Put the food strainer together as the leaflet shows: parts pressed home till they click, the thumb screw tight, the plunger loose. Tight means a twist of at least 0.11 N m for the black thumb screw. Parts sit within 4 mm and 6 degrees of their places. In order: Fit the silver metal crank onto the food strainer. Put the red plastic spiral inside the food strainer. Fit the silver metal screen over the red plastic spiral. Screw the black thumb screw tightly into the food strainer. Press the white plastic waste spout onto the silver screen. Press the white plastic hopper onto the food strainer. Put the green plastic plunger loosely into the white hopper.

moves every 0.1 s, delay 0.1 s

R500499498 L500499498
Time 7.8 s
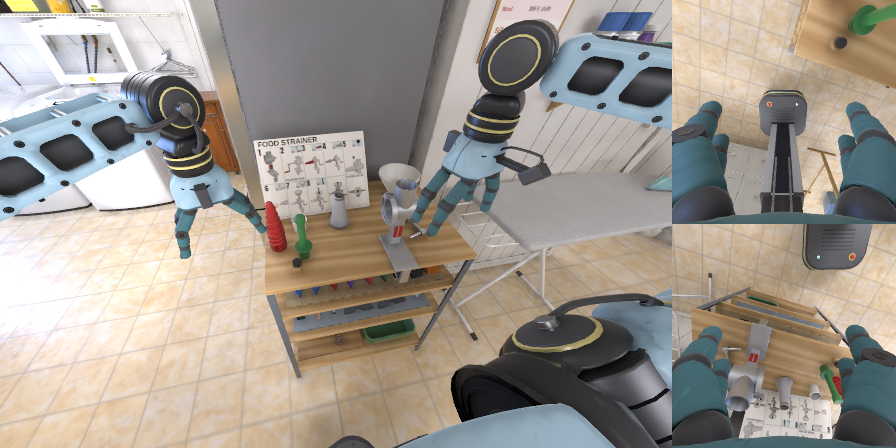C542 R550564331500600500412500453112t519434631i519566631m481566631r481434631e605520279 L446575328500600500588500547112t519566631i519434631m481434631r481566631e411531261

B501499497
B503496488
R500500499 L500500499 B507493476
B510489464
B513486454
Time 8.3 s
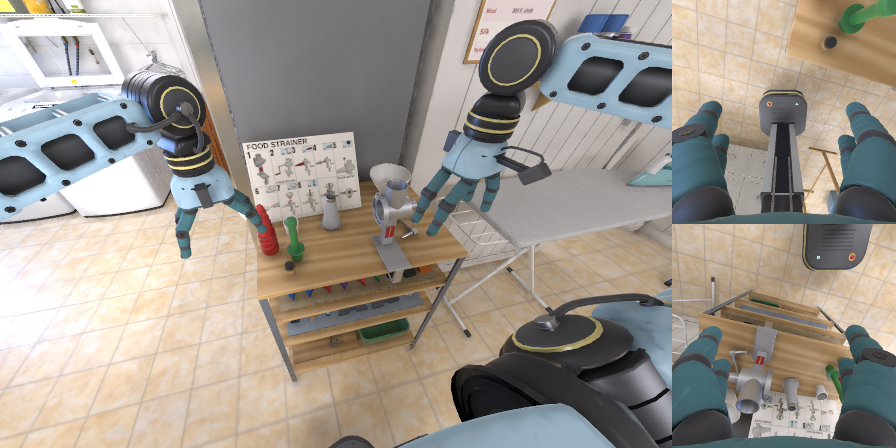C542 R550563331500600500412500453112t519434631i519566631m481566631r481434631e605520281 L446575329500600500588500547112t519566631i519434631m481434631r481566631e411531260

B515482445
L501499499 B517480437
B519478431
B520477427
B520476424
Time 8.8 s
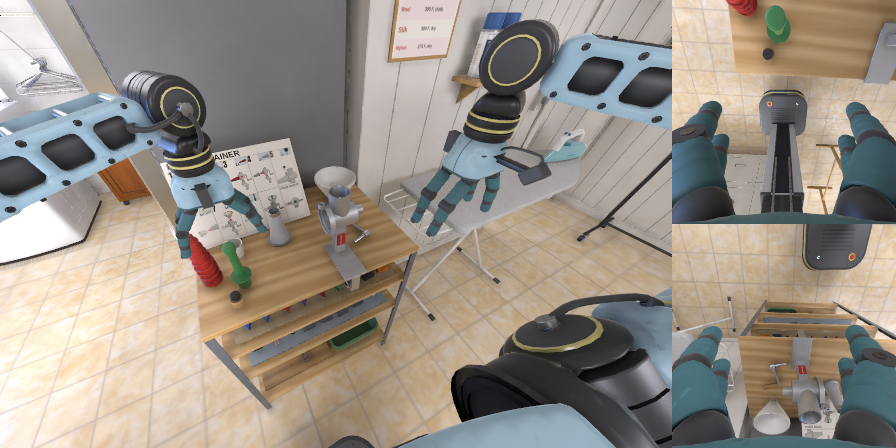C542 R550564331500600500412500453112t519434631i519566631m481566631r481434631e603520280 L446575329500600500588500547112t519566631i519434631m481434631r481566631e410531257

B520475424
B520476425
B519477428
B517479433
B516481441
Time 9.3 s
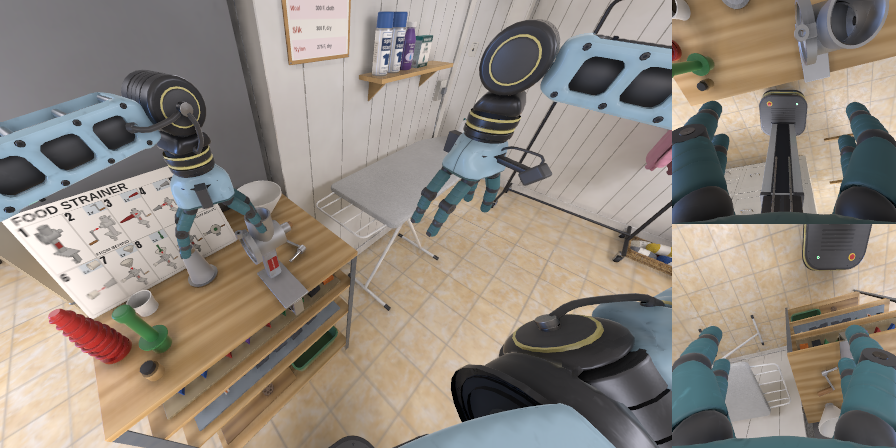C542 R550564330500600500412500453112t519434631i519566631m481566631r481434631e603520279 L446575328500600500588500547112t519566631i519434631m481434631r481566631e409531257

B514484449
B512487458
B508491469
B505494481
B503497492
